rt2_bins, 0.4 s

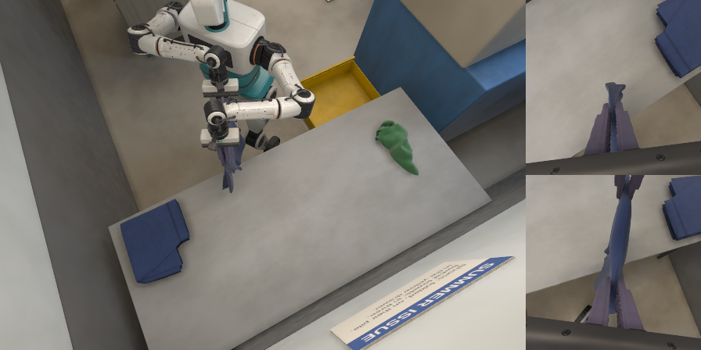R 354 189 1123, 32 20 -93, 51 -86 -1, 11. L 515 286 1120, 22 13 -97, 51 -86 0, 9. Base. Camera 801 633 2154, -28 -18 -94, -48 88 -2

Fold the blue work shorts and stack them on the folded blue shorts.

0 128 128 128 128 128 128 244 128 128 128 128 128 128 243 128 128 128
